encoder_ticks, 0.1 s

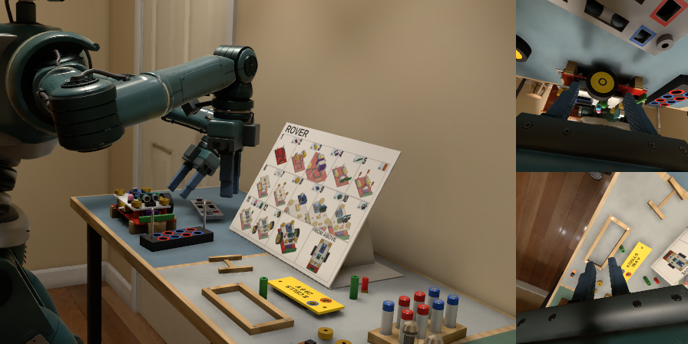R joints 107 101 -94 128 -85 102 72, 281 -424 216, 0 -1 -100, 71 71 0, 21. L joints 77 22 -93 68 -68 105 -131, 416 125 78, -65 -1 -76, 2 -100 0, 68. Torso joints 398. Base. Camera -215 -1394 471, 48 85 -20, 87 -48 5
3261,3202,984,3499,1079,3209,2864,21,2921,2300,985,2818,1269,3245,552,68,398,0,0,2048

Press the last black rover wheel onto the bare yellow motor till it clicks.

3260,3203,983,3499,1079,3208,2864,21,2928,2296,982,2808,1274,3249,547,68,398,0,0,2048
